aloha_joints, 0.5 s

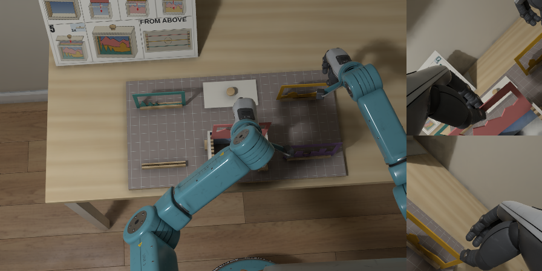R joints 44 15 -28 68 15 -66 23, 623 -210 160, 0 0 -100, 100 -3 0, 16, tips 15 31 125, 21 62 125, 4 63 126. L joints 42 9 -51 104 4 -96 49, 489 39 232, 6 4 -100, -100 3 -6, 0, tips 15 -40 124, 21 -53 126, 4 -53 125. Torso joints 434. Base. Camera 93 176 1429, 30 -3 -95, -10 -99 0
[0.727, 0.164, -0.894, 1.807, 0.074, -1.679, 0.858, 0.00, 0.015, -0.040, 0.124, 0.021, -0.053, 0.126, 0.004, -0.053, 0.125, 0.767, 0.255, -0.495, 1.186, 0.270, -1.149, 0.400, 0.17, 0.015, 0.031, 0.125, 0.021, 0.062, 0.125, 0.004, 0.063, 0.126, 0.434, 0.000, 0.000, 0.000]

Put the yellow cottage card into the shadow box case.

[0.617, 0.203, -0.904, 1.729, 0.033, -1.479, 0.894, 0.00, 0.015, -0.046, 0.122, 0.020, -0.048, 0.124, 0.004, -0.052, 0.125, 0.748, 0.226, -0.504, 1.079, 0.240, -1.038, 0.408, 0.07, 0.015, 0.037, 0.125, 0.021, 0.057, 0.125, 0.004, 0.057, 0.126, 0.434, 0.000, 0.000, 0.000]
